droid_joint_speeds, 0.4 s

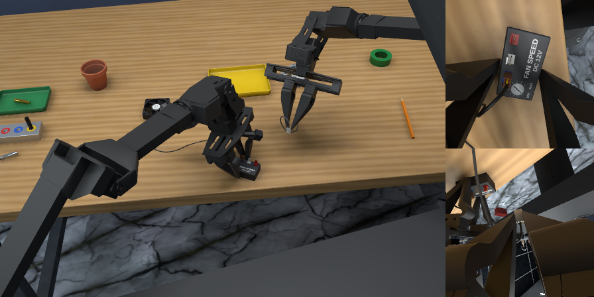R joints 29 42 67 44 92 -119, 404 -116 910, -58 48 -66, -64 -77 -1, 7. L joints 51 59 40 10 79 97, 408 -9 814, -11 -14 -98, -75 66 -1, 43. Camera -244 165 1567, 68 -15 -72, -27 -96 -5

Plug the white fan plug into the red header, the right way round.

[0.00, 0.00, 0.00, 0.00, 0.00, 0.00, 1.00, -0.18, -0.06, 0.20, 0.50, -0.12, -0.31, 0.35]
